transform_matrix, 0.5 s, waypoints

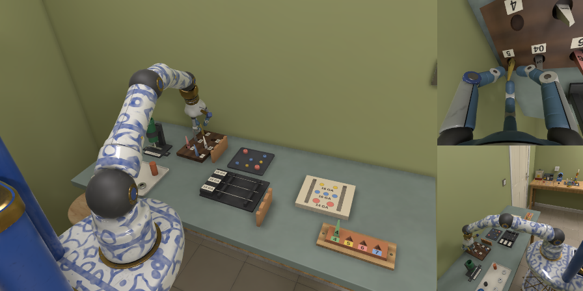R 718 225 887, 30 7 -95, -67 72 -16, 24, tips 0 -19 147, 18 11 146, -17 10 146. Base. Camera -256 -523 1589, 69 47 -56, 51 -86 -10
matrix: -0.678 -0.672 0.298 0.718 -0.686 0.724 0.070 0.225 -0.263 -0.157 -0.952 0.887; gripper: 0.024; thumb: 0.000 -0.019 0.147; index: 0.018 0.011 0.146; middle: -0.017 0.010 0.146
base: 0.000 0.000 0.000

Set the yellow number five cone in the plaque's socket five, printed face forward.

matrix: -0.678 -0.672 0.299 0.724 -0.686 0.724 0.071 0.227 -0.264 -0.157 -0.952 0.868; gripper: 0.007; thumb: 0.000 -0.009 0.147; index: 0.011 0.007 0.146; middle: -0.010 0.006 0.146
